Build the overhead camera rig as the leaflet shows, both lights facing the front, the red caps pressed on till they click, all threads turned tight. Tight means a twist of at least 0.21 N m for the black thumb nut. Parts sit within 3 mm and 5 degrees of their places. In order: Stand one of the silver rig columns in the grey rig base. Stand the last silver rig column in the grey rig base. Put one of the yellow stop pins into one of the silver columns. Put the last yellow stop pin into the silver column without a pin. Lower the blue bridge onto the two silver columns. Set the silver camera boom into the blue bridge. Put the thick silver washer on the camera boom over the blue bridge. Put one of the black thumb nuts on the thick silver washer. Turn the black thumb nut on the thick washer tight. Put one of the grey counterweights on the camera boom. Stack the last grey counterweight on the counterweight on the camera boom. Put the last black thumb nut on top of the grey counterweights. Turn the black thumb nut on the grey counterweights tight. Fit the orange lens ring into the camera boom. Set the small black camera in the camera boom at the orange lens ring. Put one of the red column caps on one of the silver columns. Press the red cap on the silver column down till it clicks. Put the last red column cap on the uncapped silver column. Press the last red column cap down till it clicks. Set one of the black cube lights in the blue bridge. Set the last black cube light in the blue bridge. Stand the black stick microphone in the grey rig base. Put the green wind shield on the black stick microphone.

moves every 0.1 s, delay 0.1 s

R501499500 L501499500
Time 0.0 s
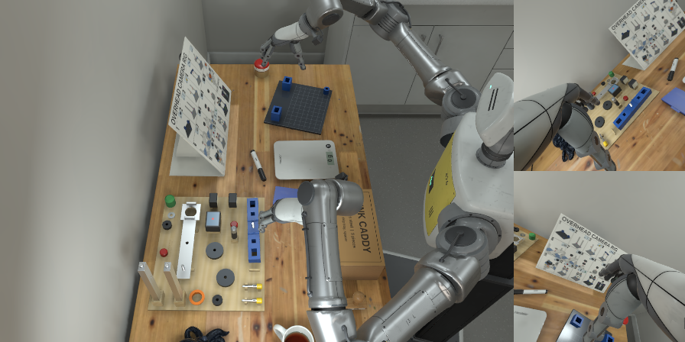C553 R519723522500600500403500525104t509490633i525612635m507613635r489613631e607710562 L520747391500600500597500475104t509510633i525388635m506387635r489387631e544718300

L501497498
L501488493502499502500
L503472486504499505500
L506456478505498509500
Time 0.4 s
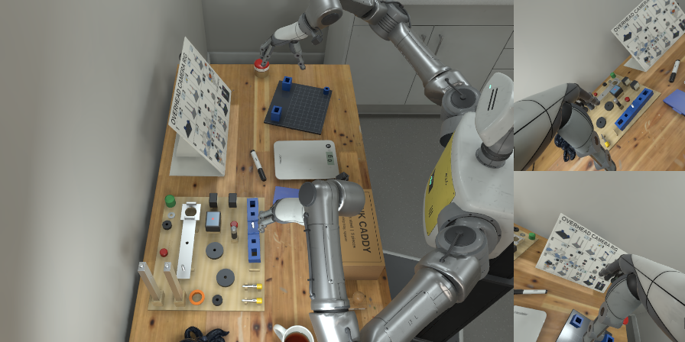C553 R519723522500600500403500525104t509490633i525612635m507613635r489613631e607710562 L520743390498600502597502475104t509510633i525388635m506387635r489387631e545717299

L512442471506498512500
L519433467506498515500e545471468
R502499499 L527431468504499517500e549471471
L534434472502499517500
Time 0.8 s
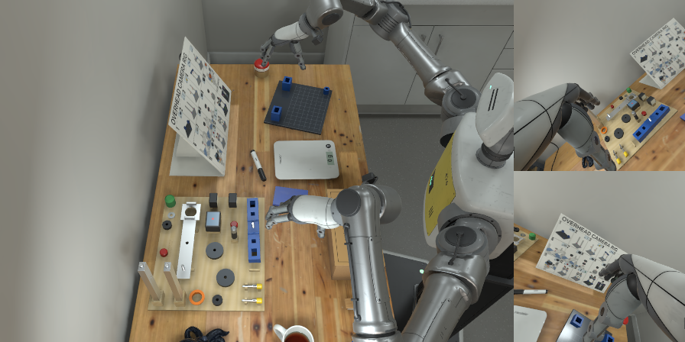C553 R519723522500600500403500525104t509490633i525612635m507613635r489613631e607710562 L524718378478597510595523479104t509510633i525388635m506387635r489387631e561705287

L538441477501500517500
L537452484500500515500
L532464489499500512500e537483491
L522478494498500507500e523489494
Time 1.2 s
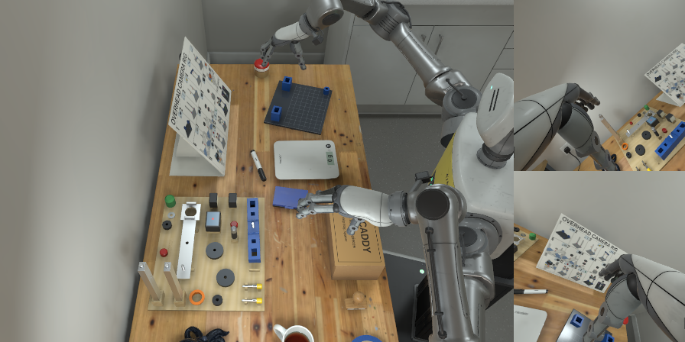C553 R520723522500600500403500526104t509490633i525612635m507613635r489613631e607711562 L539694369456589510587545479104t509510633i525388635m506387635r489387631e584693278

L511490497499500503500e511494498
Le503499499
hold
hold
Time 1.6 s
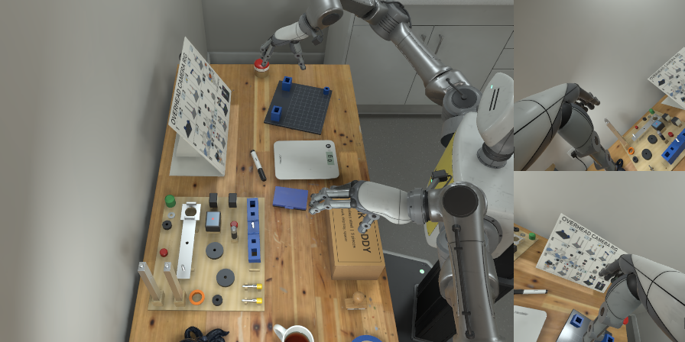C553 R519723522500600500403500526104t509490633i525612635m507613635r489613631e607710562 L542691368452587509584549479104t509510633i525388635m506387635r489387631e591690277

hold
hold
hold
L503499499
hold
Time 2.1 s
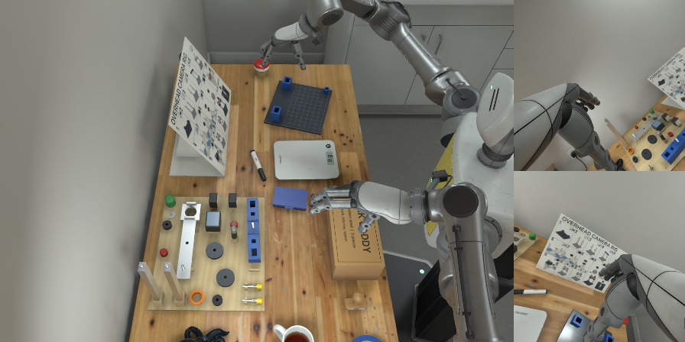C553 R519723522500600500403500525104t509490633i525612635m507613635r489613631e607710562 L543690368452587509585549479104t509510633i525388635m506387635r489387631e591690277

hold
hold
R501498500 L501498500
R501494500e499495499 L501494500e499496500
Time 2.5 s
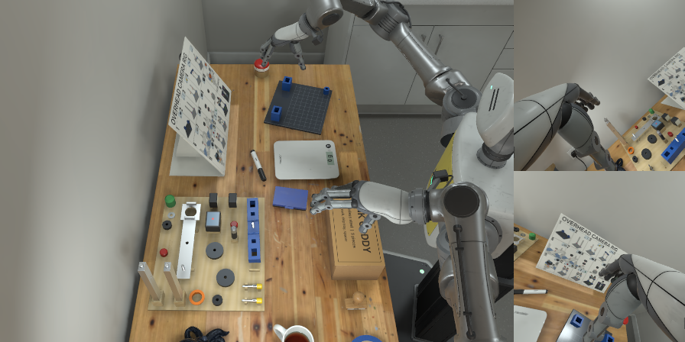C553 R519723522500600500403500525104t509490633i525612635m507613635r489613631e607710562 L543690368452587509585549479104t509510633i525388635m506387635r489387631e591690277

R501488500e499489500 L501489499e502489499
R502482500e499484500 L502483499e500483499
R502477499e498480499 L503478500e499479500
R501475500e497479498 L502475500e490482503
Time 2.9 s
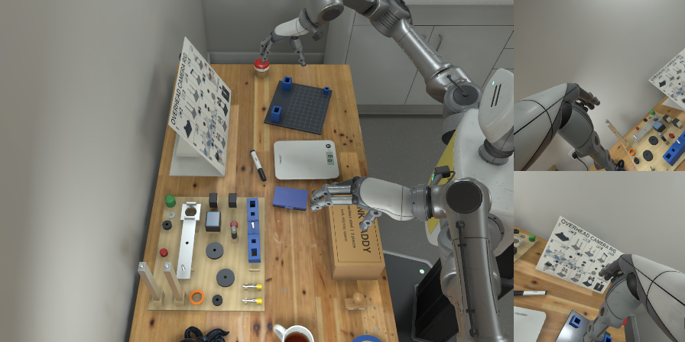C553 R519718522500600500403500525104t509490633i525612635m507613635r489613631e607706562 L543686368452587509585549479104t509510633i525388635m506387635r489387631e591686277

R501477500e498481499 L501477499e488485502
R501480500e498481500 L500480500e494483501
R501482499e499483500 L501482500e498482500
R502481500e499483500 L503482499e499483500
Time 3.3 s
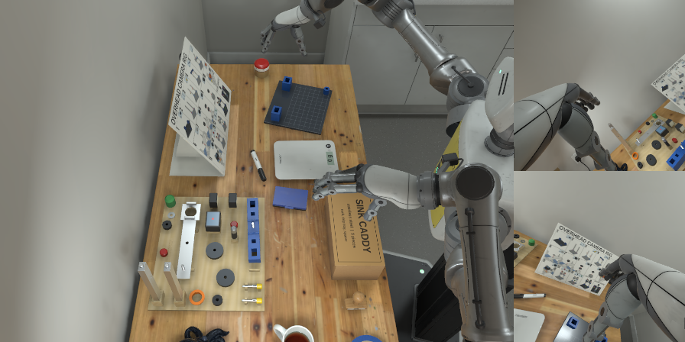C553 R519709522500600500403500526104t509490633i525612635m507613635r489613631e606697561 L543676368452587509585549479104t509510633i525388635m506387635r489387631e589678277

R502479500e498482500 L502480499e496483500
R502480500e499481500 L501480500e498481500
R501481500e499482500 L501481500e498481500
R501479500e498481499 L502480500e498481500
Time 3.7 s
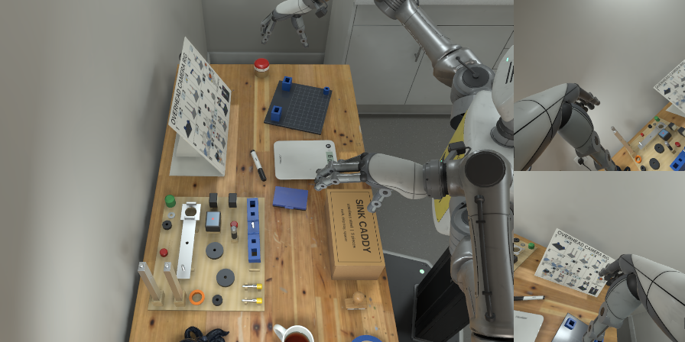C553 R519701522500600500403500526104t509490633i525612635m507613635r489613631e607689561 L543668368452587509585549479104t509510633i525388635m506387635r489387631e589669277

R501479499e498481499 L502480500e497482501
R502482499e499483499 L502482499e498484500
R502483500e499484500 L501483499e498484500
R501482500e499483500 L501482499e499482500
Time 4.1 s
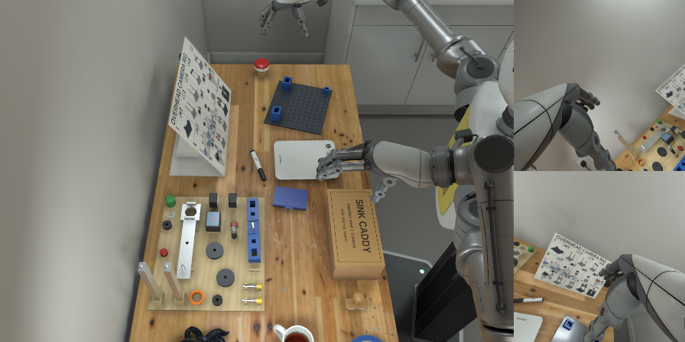C553 R519693522500600500403500525104t509490633i525612635m507613635r489613631e606681561 L543660368452587509585549479104t509510633i525388635m506387635r489387631e589662277

R501481500e498482500 L501481500e498481500
R501479500e498481499 L502479500e497480500
R502478500e498480499 L502478500e497480500
R502479500e499480500 L502479499e499481500
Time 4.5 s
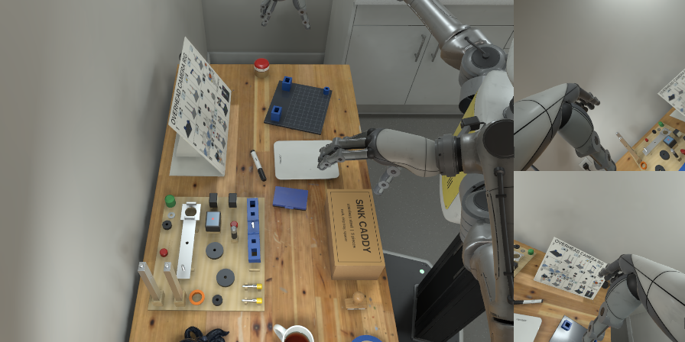C553 R519685522500600500403500526104t509490633i525612635m507613635r489613631e606673561 L543652368452587509585549479104t509510633i525388635m506387635r489387631e589653277

R502480500e499481500 L501481499e499481500
R501480500e499481500 L502481499e501480499
R501482499e499481500 L502483500e507478498
R501487499e499486500 L502487500e505484498
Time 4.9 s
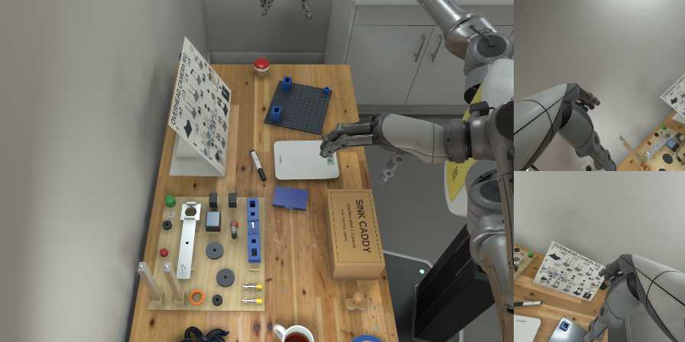C553 R519676522500600500403500525104t509490633i525612635m507613635r489613631e607664562 L543644368452587509585549479104t509510633i525388635m506387635r489387631e590644277

R502493500e499493500 L502493500e499493499
Le497499500
L500499499
hold
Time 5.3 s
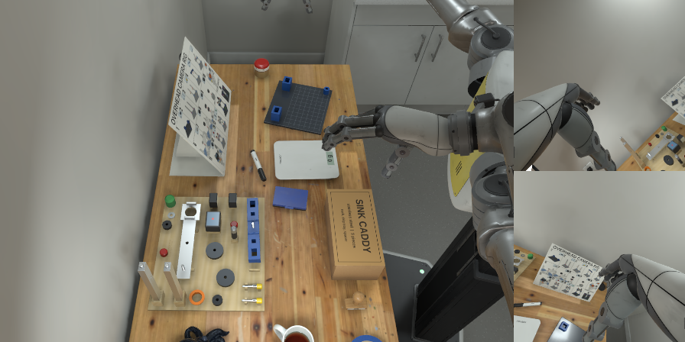C553 R519673522500600500403500525104t509490633i525612635m507613635r489613631e607660562 L543641368452587509585549479104t509510633i525388635m506387635r489387631e591640277

hold
hold
Ri499500500m500498500
Ri497500500m499479498r500489501
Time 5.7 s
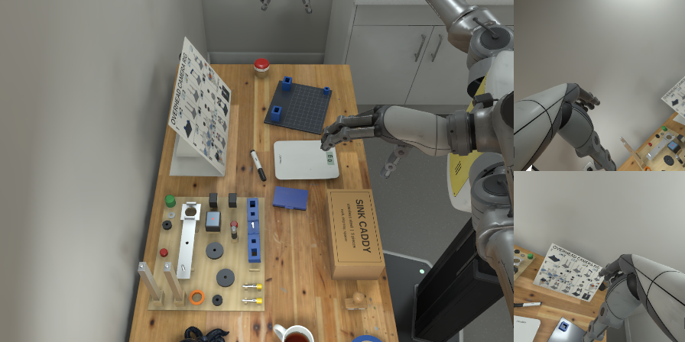C553 R519673522500600500403500525104t509490633i525612635m507613635r489613631e607660562 L543640368452587509585549479104t509510633i525388635m506387635r489387631e592640276

Ri494500500m498453484r499455493
Ri493500499m500441458r499437468
Rm501457454r500446443
Rm502482466r501474449
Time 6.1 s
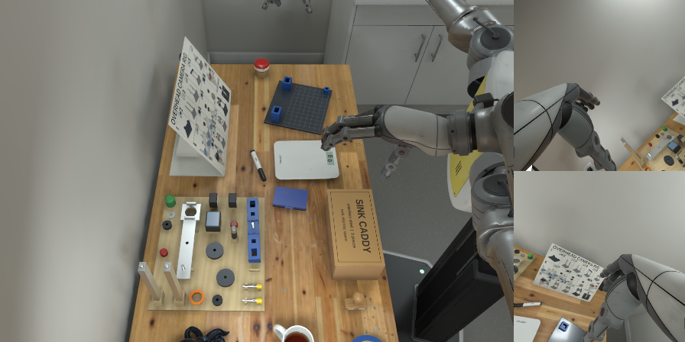C553 R519673522500600500403500526083t509490633i519612635m505565618r488569623e607660562 L543640368452587509585549479104t509510633i525388635m506387635r489387631e592640276

Rm501496486r501494475
Rm500499493r501499493
Rm500500495r501500497
hold
